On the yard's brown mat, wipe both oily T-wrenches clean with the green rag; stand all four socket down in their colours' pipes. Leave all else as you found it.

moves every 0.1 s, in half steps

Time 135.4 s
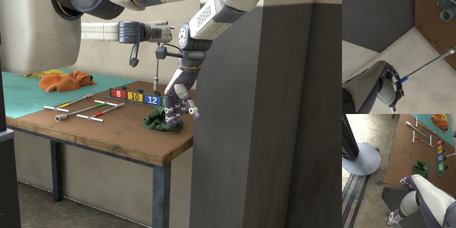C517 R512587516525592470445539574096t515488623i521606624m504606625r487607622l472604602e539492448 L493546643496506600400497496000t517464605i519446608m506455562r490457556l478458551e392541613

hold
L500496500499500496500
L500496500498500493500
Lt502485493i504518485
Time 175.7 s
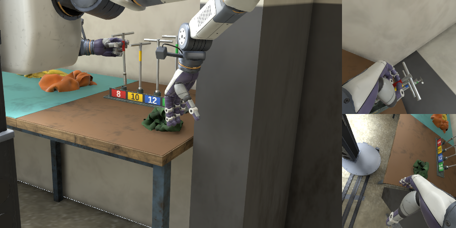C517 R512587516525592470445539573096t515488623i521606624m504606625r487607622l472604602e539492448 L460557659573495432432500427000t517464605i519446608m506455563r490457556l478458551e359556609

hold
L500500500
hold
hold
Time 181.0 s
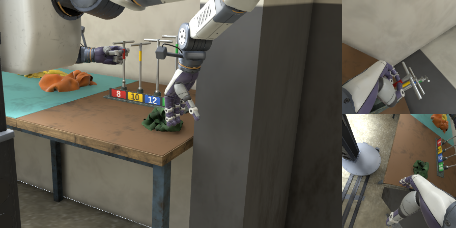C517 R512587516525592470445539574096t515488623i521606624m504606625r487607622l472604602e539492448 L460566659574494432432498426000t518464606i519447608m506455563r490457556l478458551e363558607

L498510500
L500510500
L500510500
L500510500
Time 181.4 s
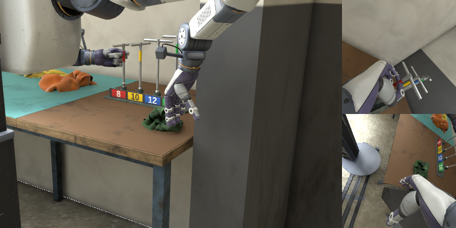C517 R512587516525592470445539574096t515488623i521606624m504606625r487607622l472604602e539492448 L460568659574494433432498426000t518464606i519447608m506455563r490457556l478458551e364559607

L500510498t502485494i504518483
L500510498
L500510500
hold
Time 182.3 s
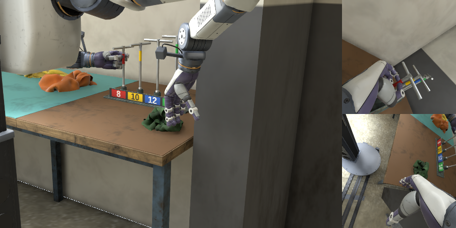C517 R512587516525592470445539574096t515488623i521606624m504606625r487607622l472604602e539492448 L460570660574494433432498426000t518465606i519446608m506455563r490457556l478458551e365559607

L495504505t500504502i500496500
L483504516t499511500i498486500m500501503r500501502l500501502
L467500525t498516500i497479500m500502507r500501504l500501503
L446492519t498511500m500502508r500503505l501502505
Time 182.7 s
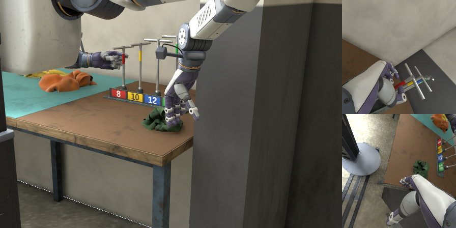C517 R512587516525592470445539574096t515488623i521606624m504606625r487607622l472604602e539492448 L456571663574494432432498426017t517477607i518432608m506456566r490458558l478459553e366557608

L428484506t499506500m500500506r500501506l500501503
L427476479m500500504
L438472459500500498500t500501499m500500503r500499503l500500502e410526463
L455474458r500500502
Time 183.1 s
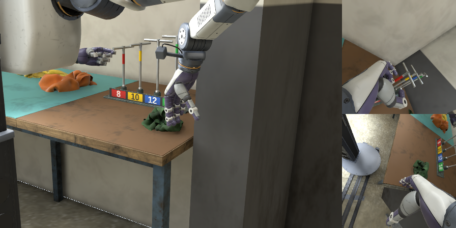C517 R512587516525592470445539574096t515488623i521606624m504606625r487607622l472604602e539492448 L442567659574494433433498426027t516482607i516424608m506457573r490459564l478460556e350560604

L471482470r500500502
L485490486l501500501
hold
Ll500500501
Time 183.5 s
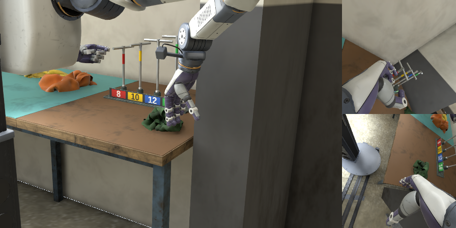C517 R512587516525592470445539574096t515488623i521606624m504606625r487607622l472604602e539492448 L438564655574494433433498426027t516482606i516424608m506457574r490459566l479460558e343561601

Ll500501501
L499500498t499505504i499495505
L487494493t499509511i499490512
L470486488t499509511i499491511
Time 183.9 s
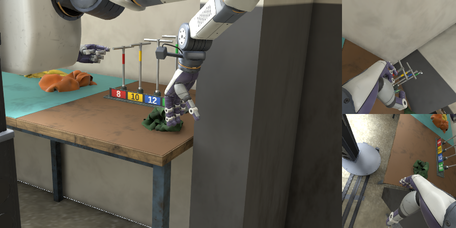C517 R512587516525592470445539574096t515488623i521606624m504606625r487607622l472604602e539492448 L437563655574494433432499426035t515487611i515418614m506457574r490459566l478461559e342561600

L454476480
L440470475
L439468472t500500501e441494471
L442470475t500501501e450496471
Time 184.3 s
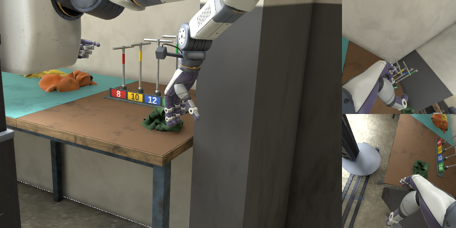C517 R512587516525592470444539574096t515488623i521606624m504606625r487607622l472604602e539492448 L427559650574494433433498426042t515492618i515413620m506457574r490459566l478461559e329560595

L457478481e462494478
L472486487
L485492494
hold
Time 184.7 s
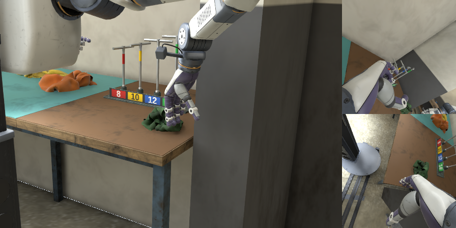C517 R512587516525592470445539574096t515488623i521606624m504606625r487607622l472604602e539492448 L418554646574494433433498426043t515493619i515413620m506457574r490459566l478461559e323559591

hold
hold
hold
hold
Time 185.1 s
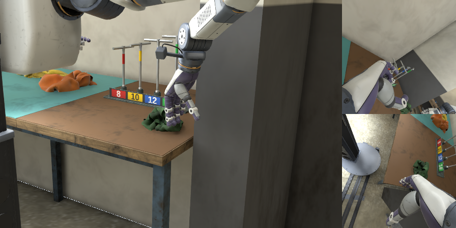C517 R512587516525592470445539574096t515488623i521606624m504606625r487607622l472604602e539492448 L418554647574494433432499426043t515493619i515413620m506457574r490459566l478461559e323559592

hold
hold
hold
hold
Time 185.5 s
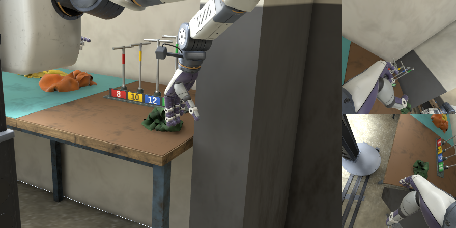C517 R512587516525592470445539574096t515488623i521606624m504606625r487607622l472604602e539492448 L418554647574494433432499426043t515493619i515413620m506457574r490459566l478461559e323559592

done
